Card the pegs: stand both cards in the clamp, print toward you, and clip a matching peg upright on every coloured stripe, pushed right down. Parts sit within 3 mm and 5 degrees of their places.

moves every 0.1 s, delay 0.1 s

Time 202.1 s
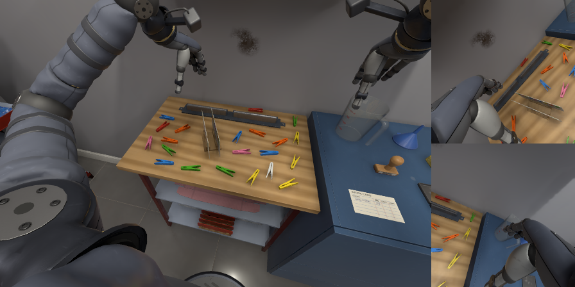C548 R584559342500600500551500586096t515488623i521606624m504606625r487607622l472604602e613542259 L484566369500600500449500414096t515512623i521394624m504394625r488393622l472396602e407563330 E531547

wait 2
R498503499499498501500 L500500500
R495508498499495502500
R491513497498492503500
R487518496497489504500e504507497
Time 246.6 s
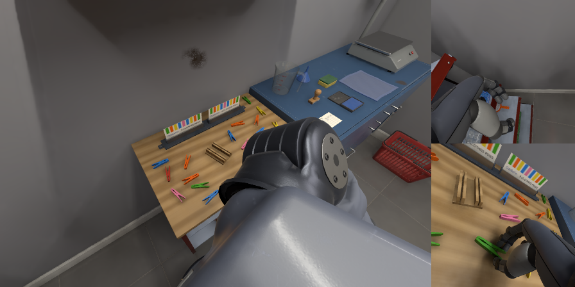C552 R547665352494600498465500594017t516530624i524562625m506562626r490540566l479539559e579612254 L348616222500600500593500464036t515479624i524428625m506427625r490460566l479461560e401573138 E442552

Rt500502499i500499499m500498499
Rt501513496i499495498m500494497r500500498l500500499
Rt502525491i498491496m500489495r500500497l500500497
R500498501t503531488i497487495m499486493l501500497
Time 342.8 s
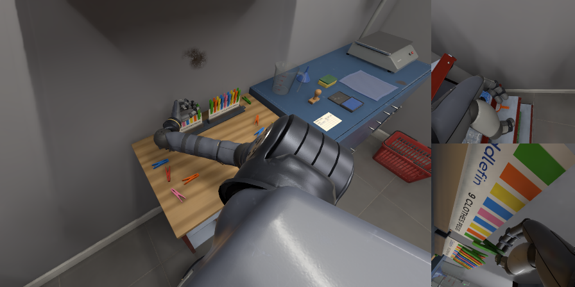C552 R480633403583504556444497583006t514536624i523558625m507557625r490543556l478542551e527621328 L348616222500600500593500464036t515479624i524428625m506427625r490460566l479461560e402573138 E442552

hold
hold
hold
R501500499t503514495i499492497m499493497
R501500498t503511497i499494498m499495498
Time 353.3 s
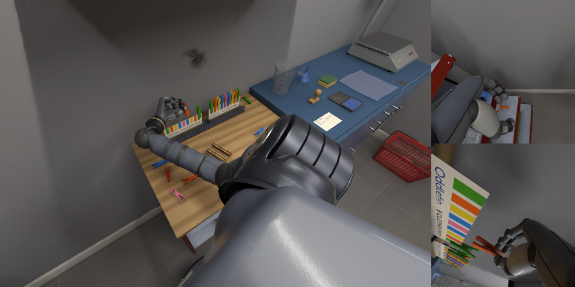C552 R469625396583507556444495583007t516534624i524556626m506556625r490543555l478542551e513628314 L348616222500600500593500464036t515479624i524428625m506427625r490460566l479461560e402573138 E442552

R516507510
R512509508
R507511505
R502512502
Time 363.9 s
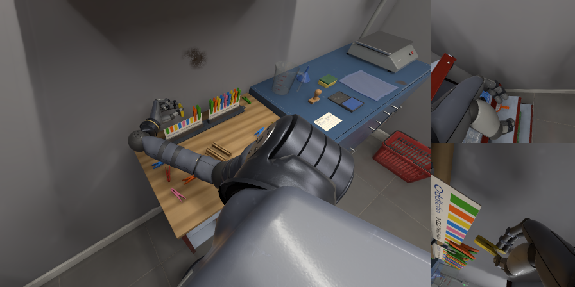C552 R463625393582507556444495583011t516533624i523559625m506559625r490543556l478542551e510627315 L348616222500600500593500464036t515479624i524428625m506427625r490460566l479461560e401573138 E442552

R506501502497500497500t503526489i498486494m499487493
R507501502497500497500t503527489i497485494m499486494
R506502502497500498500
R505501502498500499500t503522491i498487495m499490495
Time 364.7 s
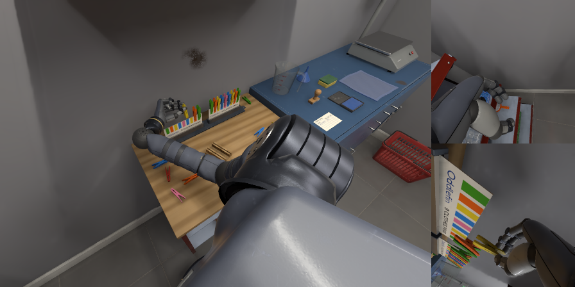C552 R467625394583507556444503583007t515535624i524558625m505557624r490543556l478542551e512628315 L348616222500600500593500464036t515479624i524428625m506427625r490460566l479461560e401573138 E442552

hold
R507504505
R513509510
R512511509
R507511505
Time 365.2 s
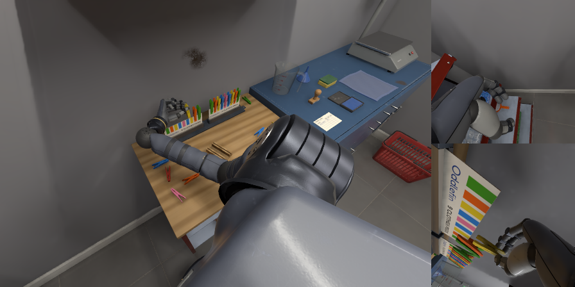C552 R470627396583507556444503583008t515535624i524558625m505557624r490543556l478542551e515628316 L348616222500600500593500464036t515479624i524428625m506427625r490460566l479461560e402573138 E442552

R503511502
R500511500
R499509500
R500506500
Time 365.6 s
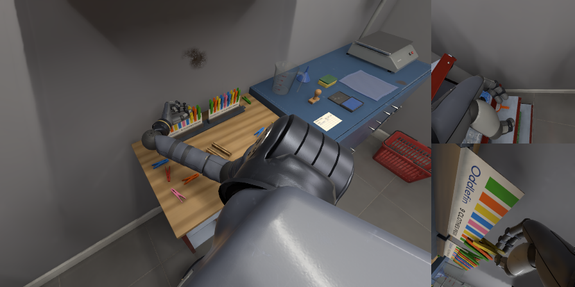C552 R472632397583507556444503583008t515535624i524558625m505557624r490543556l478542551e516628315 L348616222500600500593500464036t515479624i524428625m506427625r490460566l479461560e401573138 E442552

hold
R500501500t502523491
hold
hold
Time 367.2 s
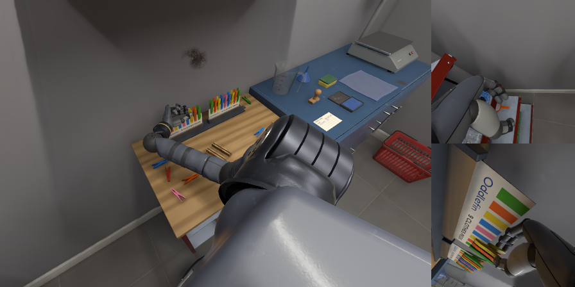C552 R471635398583507556444503583014t515531625i524559625m506560626r490543556l478542551e516628315 L348616222500600500593500464036t515479624i524428625m506427625r490460566l479461560e401573138 E442552

Rt500508498i499496499m500496498
R500499500t500503500i500499500m500499500
Rt500499500i500501500m500501500
R499498499t500498500i500502500m500502500
R492492494t500497500i500503500m500503500
R484486487t500496500i500504500m500504500
R487482479t500491500i500511500m500511500r500498504l501498502
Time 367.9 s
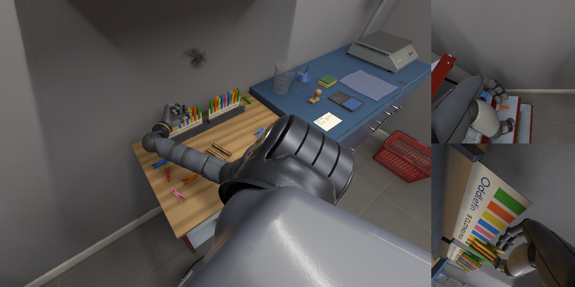C552 R470634396583507556444503583019t515528625i524561625m506562626r490543556l478542551e515628315 L348616222500600500593500464036t515479624i524428625m506427625r490460566l479461560e401573138 E442552

R491480473t500493499m500510499r500499503l500499503
R483486472r500498507l500498505
R469495474500499500500r500500504e476498492
R463503479499494502500i500501500r500500504e482495501
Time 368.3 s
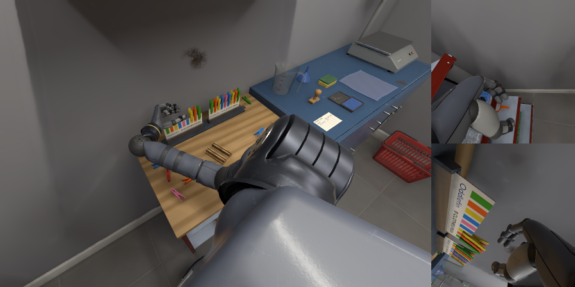C552 R463627386583507556444503583036t515521624i524572625m506572625r490541560l478540554e510629311 L348616222500600500593500464036t515479624i524428625m506427625r490460566l479461560e401573138 E442552

R465508485496488505500r500500502l500500502e495498503
R476508488493481507500r500500502e513504499
R485506489491476509500r500500502l501500502e528508495
R491504490489474509500r500500502e535509494
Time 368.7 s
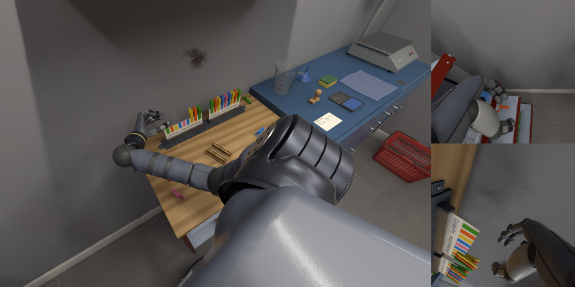C552 R449629379571516569430503571038t515520624i524573625m506573625r490541564l478540558e509629310 L348616222500600500593500464036t515479624i524428625m506427625r490460566l479461560e402573138 E442552

R493503490488473508500r500499501
R493502491488473507500r500499501l500500501
R494502492488474505500
R496503493487474504500
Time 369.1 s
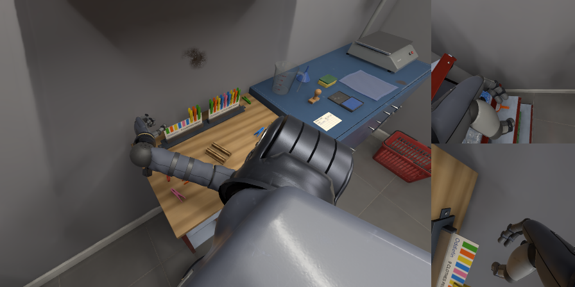C552 R443631375536536586407502537038t515520624i524573625m506573625r490540566l479539559e524631310 L348616222500600500593500464036t515479624i524428625m506427625r490460566l479461560e401573138 E442552

R497503493486474503500
R498502493486474501500
R498503494486473500500
R498504494486473498500
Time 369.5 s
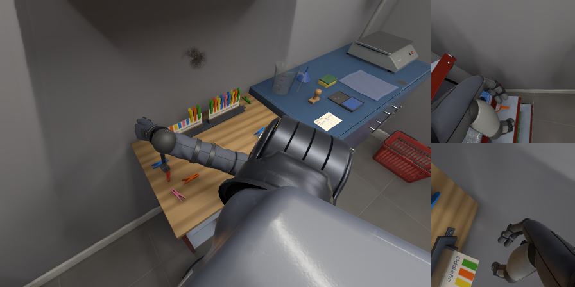C552 R440633371499554584400502498038t515520624i524573625m506573625r490540566l478539559e540625320 L348616222500600500593500464036t515479624i524428625m506427625r490460566l479461560e401573138 E442552

R498504495486474497500
R498504495487474495500
R499504496487474494500
R499504497488475493500
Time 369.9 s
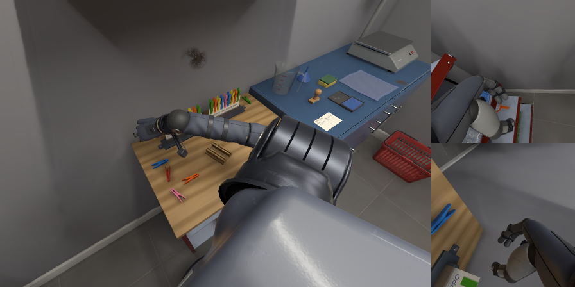C552 R437635367471570565409502458038t515520624i524573625m506573625r490540566l478539559e550607339 L348616222500600500593500464036t515479624i524428625m506427625r490460566l479461560e401573138 E442552

R499505498488475492500e490472522
R499505497489474490500e481489513
R498505495490473490500
R498505492491473489500
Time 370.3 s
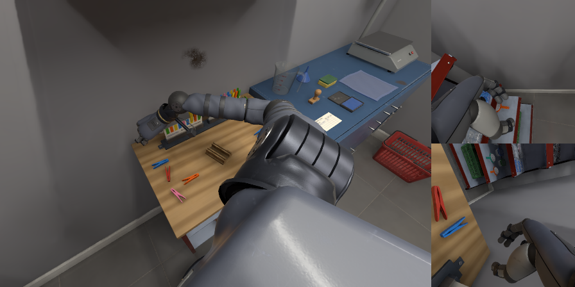C552 R437638364461583539432502427038t515520624i524573625m506573625r490540566l478539559e547595349 L348616222500600500593500464036t515479624i524428625m506427625r490460566l479461560e401573138 E442552

R498505492492473488500
R498506492494473488500
R498507491495474487500
R498508490497474486500
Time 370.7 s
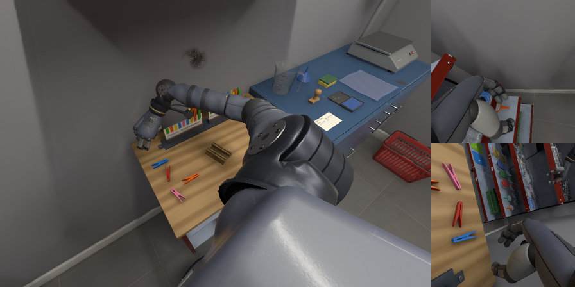C552 R436641360465593513468501405038t515520624i524573625m506573625r490540566l478539559e531596351 L348616222500600500593500464036t515479624i524428625m506427625r490460566l479461560e401573138 E442552

R498509490499474486500e453492500
R499511490500474486500e454490498
R500512490501474486500
R500514489503474486500
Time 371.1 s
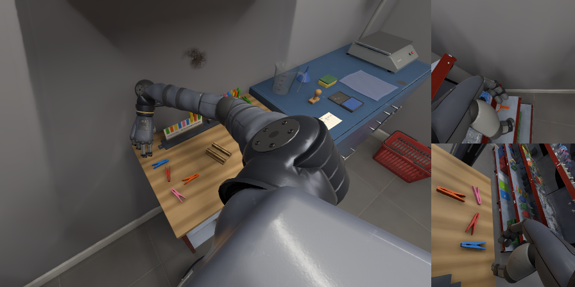C552 R436645355483598499507500400038t515520624i524573625m506573625r490540566l478539559e511594351 L348616222500600500593500464036t515479624i524428625m506427625r490460566l479461560e402573138 E442552

R499516489504474487500
R500520490504478489500
R500522491504483492500
R501520494503490495500
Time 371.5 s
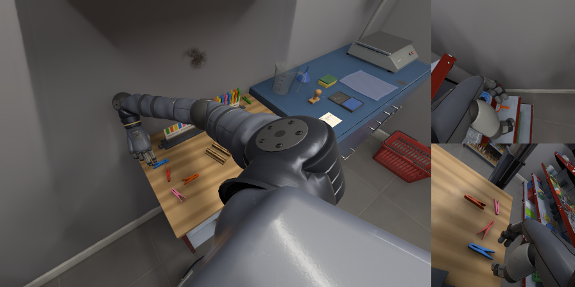C552 R437653350502600501544500410038t515520624i524573625m506573625r490540566l478539559e493592346 L348616222500600500593500464036t515479624i524428625m506427625r490460566l479461560e402573138 E442552

R501516497
R501509499
R501503500
hold
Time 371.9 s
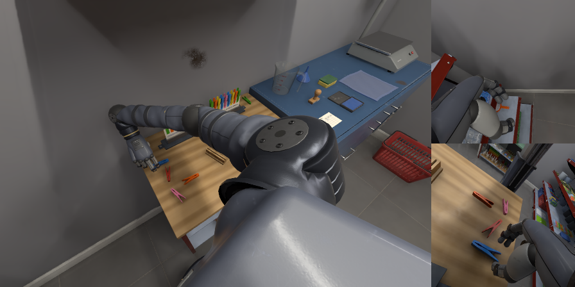C552 R437660349506600504552500414038t515520624i524573625m506573625r490540566l478539559e489594342 L348616222500600500593500464036t515479624i524428625m506427625r490460566l479461560e401573138 E442552

R500500500
R500501500t500503500i500497500m500497500
R500506500t500504500i500495500m500495500
R500512500t500504500i500495500
R500512500t500504500i500495500m500495500
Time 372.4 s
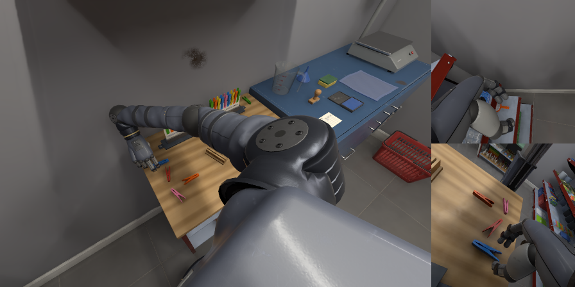C552 R437661349506600504552500414033t515522624i524570625m506571625r490540566l478539559e488594342 L348616222500600500593500464036t515479624i524428625m506427625r490460566l479461560e401573138 E442552

R500508499t500503500i500495500m500495500
R500504500t500503500i500495500m500495500
Rt500503500i500495500m500495500
R500500500t500504500i500495500m500495500
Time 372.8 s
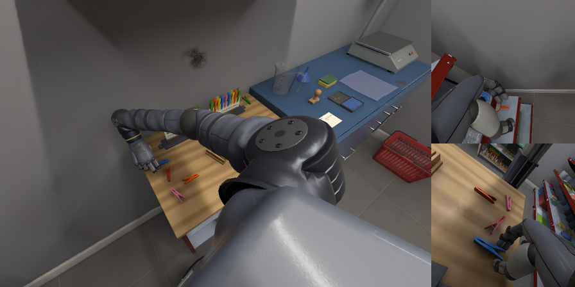C552 R437665349506600504552500414023t515526624i524564625m506565625r490540566l478539559e487595340 L348616222500600500593500464036t515479624i524428625m506427625r490460566l479461560e402573138 E442552

Ri500495500m500495500
Rt500504500i500494500m500495500
Rt500503499i500498499m500499499
Rt501514496i499494497m500495497r500500498l500500498
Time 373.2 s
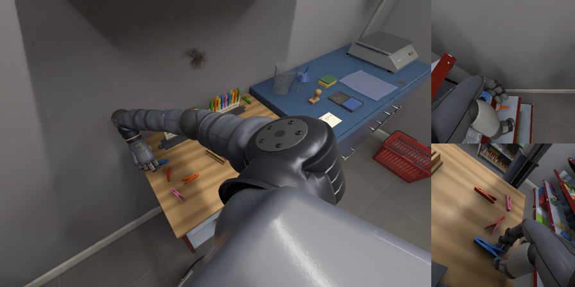C552 R437665349506600504552500414016t515528625i524559626m506560626r490540566l478539559e487595340 L348616222500600500593500464036t515479624i524428625m506427625r490460566l479461560e401573138 E442552

R501499501t502524491i498490495m499491495r500500497
R503488499t503527489i497487495m499488494l501500497
R508474498t503526490m499487494r500500497
R521464496t503524491i497487495r500500497l501501498e535492524
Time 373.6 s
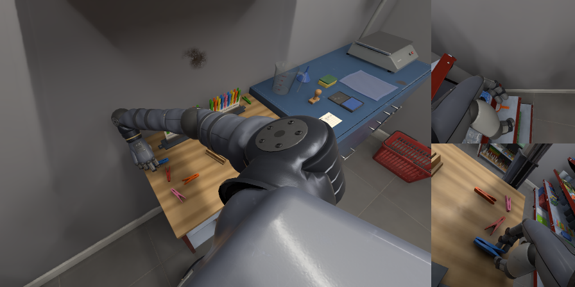C552 R438663349506600504552500414011t515532623i524558625m506559624r490540564l479539557e489595341 L348616222500600500593500464036t515479624i524428625m506427625r490460566l479461560e402573138 E442552

R534461492i498486495m500489495r500500497l501501498e548491527
R528467477497509504500r500500497l500500498e550497519
R511474461494520509500r500500497l500500498
R492480456494528513500
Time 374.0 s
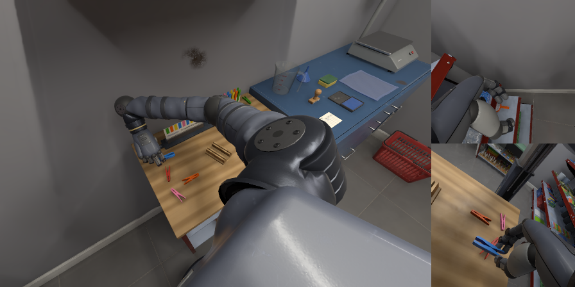C552 R448647343503600503547501412009t515533623i524557625m506557624r490540560l479540555e507593351 L348616222500600500593500464036t515479624i524428625m506427625r490460566l479461560e401573138 E442552

R476485459495533516500i497488495m499490495r500501498l500501498
R465488469496535517500
R460489481498535518500
R459490495500535518500t504523491r499501499l500501499
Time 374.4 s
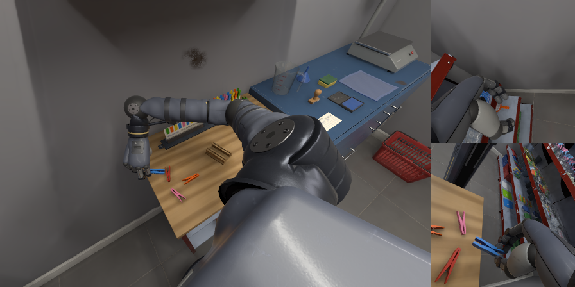C552 R439640327481598500503501400009t515533623i524557625m506557624r491541558l479541552e521597351 L348616222500600500593500464036t515479624i524428625m506427625r490460566l479461560e402573138 E442552

R459492506503535518500
R462492516506535518500
R466492525508535518500r500501499l500500499
R474493534510535516500
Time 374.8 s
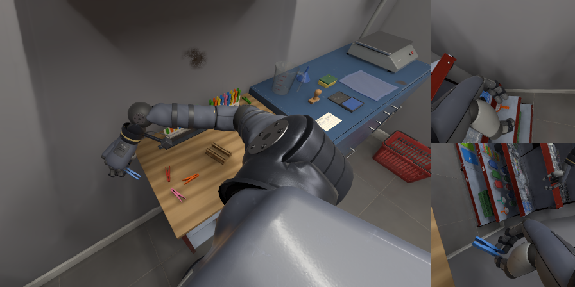C552 R421636329462590520452500412009t515533623i524557625m506557624r490541557l478542552e526601349 L348616222500600500593500464036t515479624i524428625m506427625r490460566l479461560e401573138 E442552

R481493540512535514500
R491493544514535512500
R500493546516535511500
R509494546517535508500
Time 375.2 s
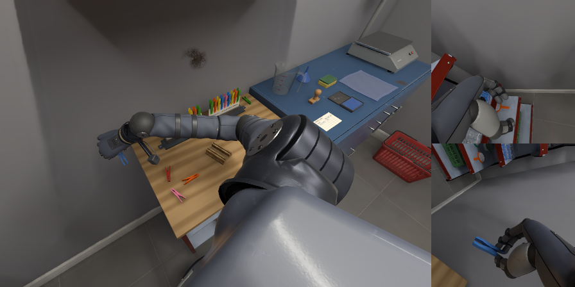C552 R413632347464576555415498447009t515533623i524557625m506557624r490542556l478542551e527607344 L348616222500600500593500464036t515479624i524428625m506427625r490460566l479461560e401573138 E442552

R518494545517535506500
R526495542518534503500
R533495538518534501500
R539495532518535499500
